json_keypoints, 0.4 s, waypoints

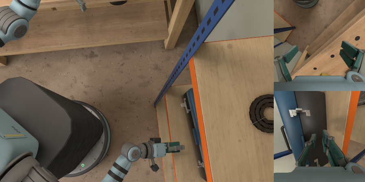R 370 -501 95, 58 -65 -49, -30 39 -87, 20. L 552 211 270, 0 0 -100, 0 100 0, 120. Camera 312 -319 1108, 14 11 -98, 63 -78 0
{"right": {"points": [300.6, -422.8, 154.1, 375.7, -509.1, 112.8, 363.8, -493.7, 78.1]}, "left": {"points": [552.1, 211.3, 390.0, 552.2, 281.4, 270.1, 552.1, 141.5, 269.9]}}

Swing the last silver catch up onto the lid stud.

{"right": {"points": [347.4, -361.6, 129.3, 438.1, -433.4, 91.6, 423.9, -421.7, 56.3]}, "left": {"points": [551.7, 211.9, 390.0, 551.8, 281.9, 270.0, 551.7, 141.9, 269.9]}}
